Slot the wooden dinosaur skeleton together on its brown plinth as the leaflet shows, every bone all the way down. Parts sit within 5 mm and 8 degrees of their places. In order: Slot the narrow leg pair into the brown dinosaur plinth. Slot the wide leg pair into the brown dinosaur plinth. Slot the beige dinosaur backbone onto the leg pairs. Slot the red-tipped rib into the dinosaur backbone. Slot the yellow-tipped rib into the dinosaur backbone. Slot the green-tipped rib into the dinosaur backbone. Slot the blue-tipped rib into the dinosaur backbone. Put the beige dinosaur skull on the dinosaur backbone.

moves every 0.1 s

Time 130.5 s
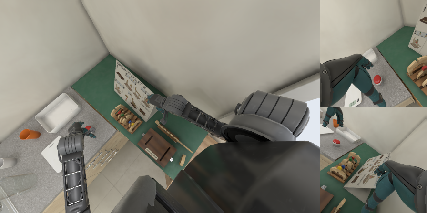C572 R494660301500600500424500565096t515488623i521606624m504606625r487607622e593640255 L394670268500600500577500436096t515512623i521394624m504394625r487393622e433630163

hold
R500497500 L500497500
R500490500e500491500 L500490500e500491500
R500482500e500482500 L500482500e500482500
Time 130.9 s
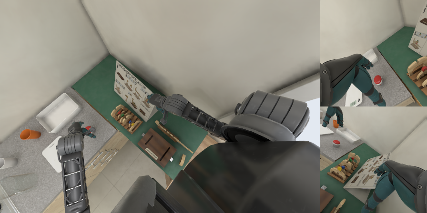C572 R492661299500600500423500564096t515488623i521606624m504606625r487607622e591642254 L393671264500600500578499437096t515512623i521394624m504394625r487393622e433632161

R500478500e500478500 L500478500e500478500
R500481500e500479500 L500481500e500479500
R500486500e501482500 L500485500e501483500
R500493500e501490500 Le501491500
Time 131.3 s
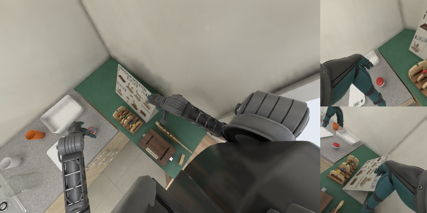C572 R499659299500600500424500565096t515488623i521606624m504606625r487607622e598639253 L399668266500600500577500436096t515512623i521394624m504394625r487393622e438629162

hold
R500500500
hold
hold
B502500500
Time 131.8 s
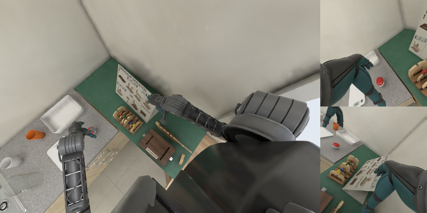C571 R495660299500600500424500565096t515488623i521606624m504606625r487607622e594640253 L395669266500600500577500436096t515512623i521394624m504394625r487393622e434630162

B511500500
B526500500
B540500500
B546500500
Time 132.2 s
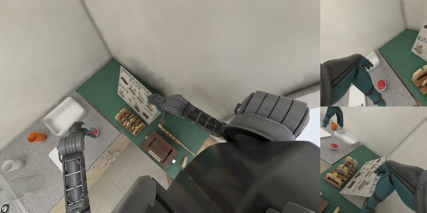C572 R492659303500600500424500565096t515488623i521606624m504606625r487607622e592639257 L393669270500600500577500436096t515512623i521394624m504394625r487393622e432629166

B542501500
B529501500
hold
hold
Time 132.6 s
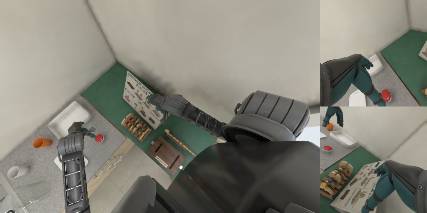C572 R494660301500600500423500564096t515488623i521606624m504606625r487607622e594641256 L395670267500600500578500437096t515512623i521394624m504394625r487393622e436630163

hold
hold
hold
hold
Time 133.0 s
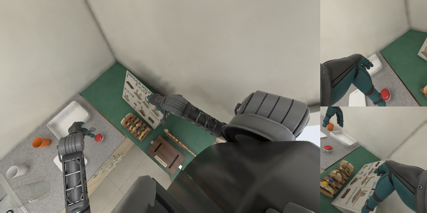C571 R495663303500600500424500565096t515488623i521606624m504606625r487607622e594643257 L395672270500600500577500436096t515512623i521394624m504394625r487393622e434632166

hold
Li499500500m500508500r500503501
Li497500500m500530494r500525500
Li495500500m501553474r501555484
Li495500500m502551453r502559458
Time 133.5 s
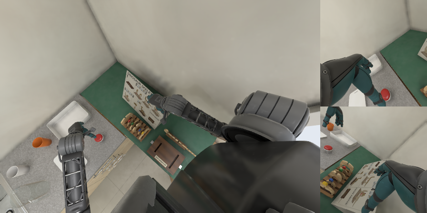C571 R495663303500600500424500565096t515488623i521606624m504606625r487607622e594643257 L395672270500600500577500436093t515512623i519394624m504415622r487409623e434632166

Lm502530457r503538446
Lr501511464
Lr501501484
Lr500500495
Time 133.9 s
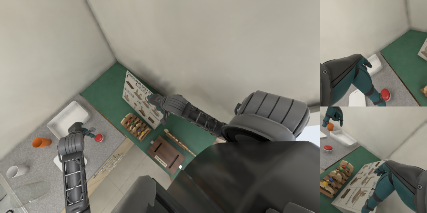C571 R495663303500600500424500565096t515488623i521606624m504606625r487607622e594643257 L395672270500600500577500436072t515512623i515395624m506456575r490459569e434632166

Lm500500499
hold
hold
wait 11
L505498501t500498501i500504501
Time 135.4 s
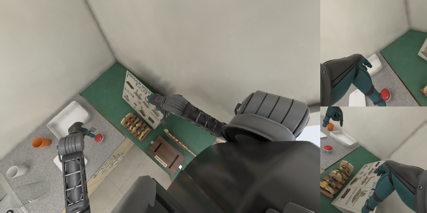C571 R495663303500600500424500565096t515488623i521606624m504606625r487607622e594643257 L395672270500600500577500436072t515512623i515395624m506456574r490459566e434632166

L512497503t500488502i500517502
L523503506t500488501i500517501
L531512507t500487500i500513500
L539521508t500492500i500511500
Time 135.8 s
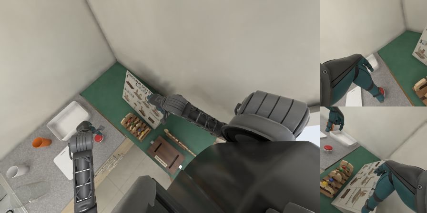C571 R495663303500600500424500565096t515488623i521606624m504606625r487607622e594643257 L406675273500600500577500436048t515498627i515413625m506456574r490459566e437635167

L543525509i500513500
L545526511500501500500t500497498i500513500
L545526511t500491500i500512500
L546525511t500489500i500511500
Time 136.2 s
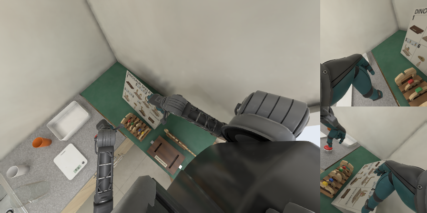C571 R495663303500600500424500565096t515488623i521606624m504606625r487607622e594643257 L422685277500600500576500435036t515493624i515427625m506456574r490459566e447641169

L546524511t500489500i500505500e521510509
L546523511t500490500i500505500
L545523511t500490500
L543523511t500489500
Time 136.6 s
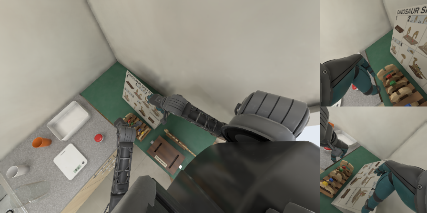C571 R495663303500600500424500565096t515488623i521606624m504606625r487607622e594643257 L442695281500600500576500435019t515480625i515434626m506456574r490459566e457645174

L537523509t500497499i500505499
L524520506t501490497i502512496m500500498r500500498
L513517503t500498499i500502499m499500500r500501500
L504510501t500492499i500504499m500500499r500500499
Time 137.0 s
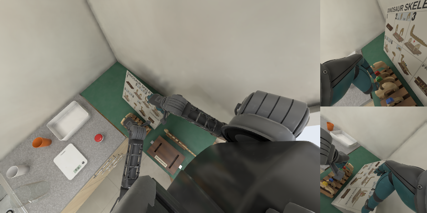C571 R494663303500600500424500565096t515488623i521606624m504606625r487607622e594643257 L454704284500600499576499435007t516470623i516442624m506456573r490460565e464647177

Lt501490498i501506498m500500497r500500497
Lt500489497i501509497r500500497
Lt499505502i499491502m500500502r500500502
L500501499
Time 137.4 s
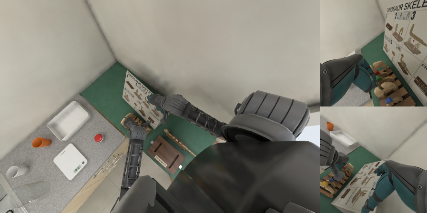C571 R495663303500600500424500565096t515488623i521606624m504606625r487607622e594643257 L454704284500600500576500435001t515465623i516442624m506456572r490460564e464647177

L499504495i498489503m500500502
L497508490m500500501
L496510489
L497511491
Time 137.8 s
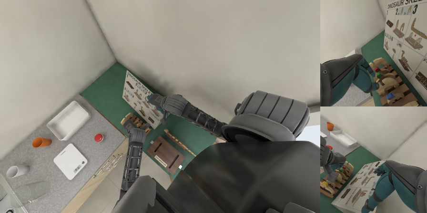C571 R495663303500600500424500565096t515488623i521606624m504606625r487607622e594643257 L453707281500600500576500435010t515471625i515436625m506456574r490460566e464647174

L498511493e497499495
L499511494500499500500e498499497
L499512497
L501514499
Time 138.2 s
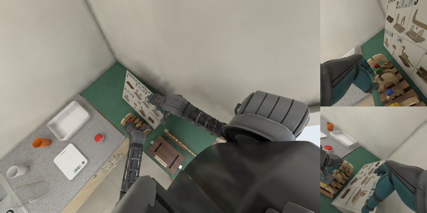C571 R495663303500600500424500565096t515488623i521606624m504606625r487607622e594643257 L452713278500600500577499436011t515471625i515436625m506456574r490460566e463647173

L500512500
L500510501
L500506500
hold
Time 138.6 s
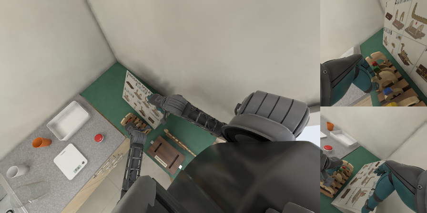C571 R495663303500600500424500565096t515488623i521606624m504606625r487607622e594643257 L452717279500600500577500436011t515471625i515436625m506456574r490460566e464647174

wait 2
Lt500494500i500504500
hold
Lt500494500i500505500
Lt500495500i500505500
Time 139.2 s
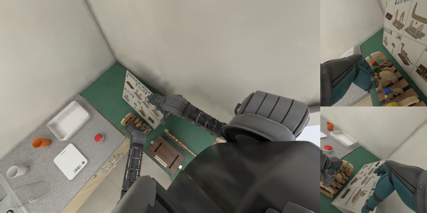C571 R495663303500600500424500565096t515488623i521606624m504606625r487607622e594643257 L452717279500600500577500436003t515466625i515439625m506456574r490460566e464647174

Lt500495500i501505500
Lt500495500i501505500
Lt500498499i500502499
Lt501494497i501506497m500500498r500500498
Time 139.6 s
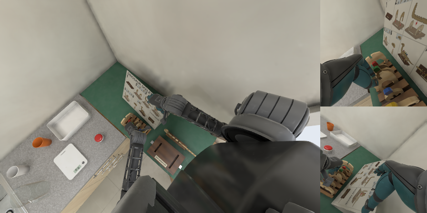C571 R495663303500600500424500565096t515488623i521606624m504606625r487607622e594643257 L452716279500600500577500436000t515463625i516442626m506456574r490460566e464647174

Lt501493497i501507497m500500497r500500497
Lt501492498i501507498m500500497
Lm500500497r500500497
Lm500500497r500500497
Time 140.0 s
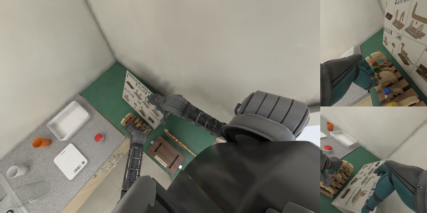C571 R495663303500600500424500565096t515488623i521606624m504606625r487607622e594643257 L452717278500600500577500436000t515463624i516443625m506456571r490460563e464647174

Lm500500497
L500499500m500500497r500500497
L500493500
L500484500m500500497r500499498
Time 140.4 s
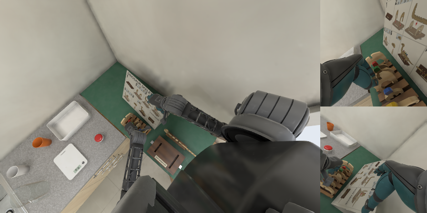C571 R495663303500600500424500565096t515488623i521606624m504606625r487607622e594643257 L452715278500600500577500436000t515462625i516443625m506456568r490460559e464647173

L500472500
L501462500
L503455498500500501500m500500498r500499499e493499495
L508452495e494499496
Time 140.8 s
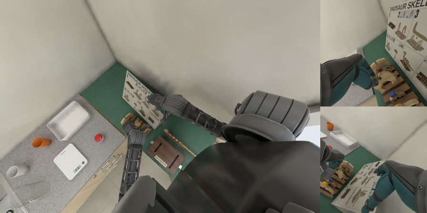C571 R495663303500600500424500565096t515488623i521606624m504606625r487607622e594643257 L453703278500600500577500436000t515462625i516443625m506456566r490459558e462647171

L517454489499500501500e501500494
L526459483499500501500e507501491
L532470475498500501500e510502486
L535480470498499501500e512502481
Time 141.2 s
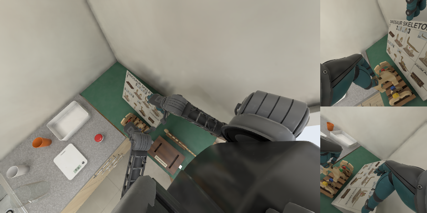C571 R494663303500600500424500565096t515488623i521606624m504606625r487607622e594643257 L463683271498600499577501436000t515462625i516443625m507456564r490458557e464647167

L536493467499499501500
L536505465499500501500
L536517464499500502500
L535524467e513497474
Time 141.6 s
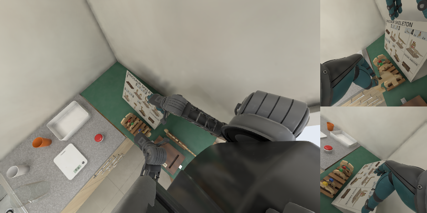C571 R494663303500600500424500565096t515488623i521606624m504606625r487607622e594643257 L478684256496600498577502436000t515462625i516443625m507456564r490458557e470647155

L534530471499500501500e511496479
L531534474499500501500e512497483
L528537479499499501500e512498488
L521537484
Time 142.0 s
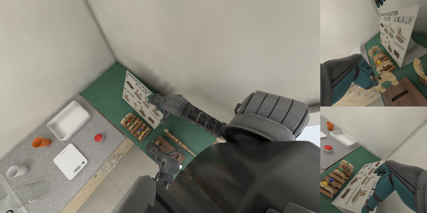C571 R495663303500600500424500565096t515488623i521606624m504606625r487607622e594643257 L492698245494600497578502437000t515462625i516443625m507456564r490458557e475645147

L512530491499500500500
L506523496
L501512500
hold
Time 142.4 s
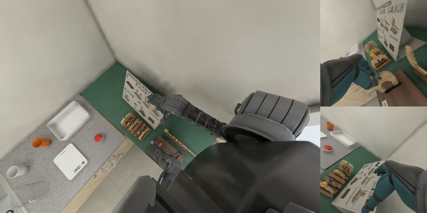C571 R495663303500600500424500565096t515488623i521606624m504606625r487607622e594643257 L495708242494600496578502437000t515462625i516443625m507456564r490458557e477645147

hold
hold
L501502501
L502505502500499499500
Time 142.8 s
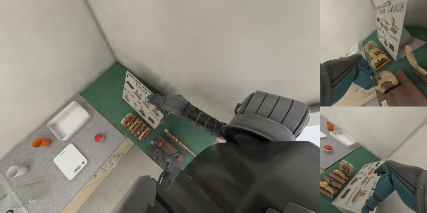C571 R495663303500600500424500565096t515488623i521606624m504606625r487607622e594643257 L495709243494600496578502437000t515462625i516443625m507456564r490458557e478645147

L502506502
L501507501
L501509501
L502510502
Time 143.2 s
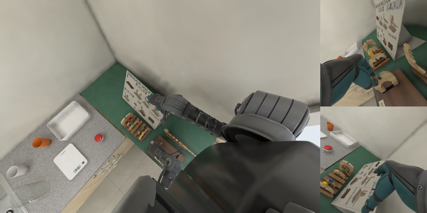C571 R495663303500600500424500565096t515488623i521606624m504606625r487607622e594643257 L496712243495600496578501438000t515462625i516443625m507456564r490458557e479646148

L499509499503500498500
L495508494505500495500
L493508492506500495500
L495507494505500496500
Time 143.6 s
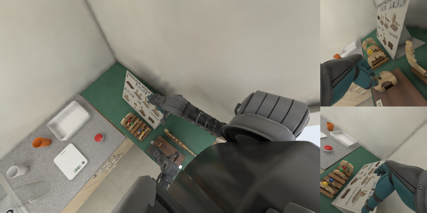C571 R495663303500600500424500565096t515488623i521606624m504606625r487607622e594643257 L494716242501600503578501438000t515462625i516443625m507456564r490458557e476644145

hold
L499501498501500499500
hold
L500501499
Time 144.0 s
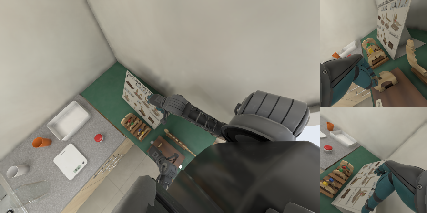C571 R495663303500600500424500565096t515488623i521606624m504606625r487607622e594643257 L494716241502600504578501438000t515462625i516443625m507456564r490458557e475644143

Lt501495498i501506498
Lt500498499i500502499
Lt500501500i500499500
Lt500503500i499496500
Lt500505500i499495500
Lt500509500i499492500m500501504r500501504
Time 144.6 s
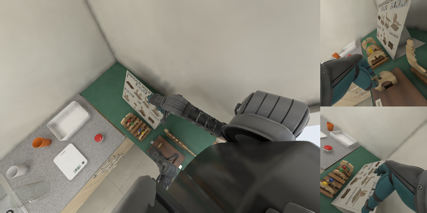C571 R495663303500600500424500565096t515488623i521606624m504606625r487607622e594643257 L494716241502600504578501438003t515466624i515439625m507456564r490458557e475644143

Lt500506500i499496500m500500504r500501505
Li500498500m500500504r500502506
Lm500500502r500501505
Lm500500502
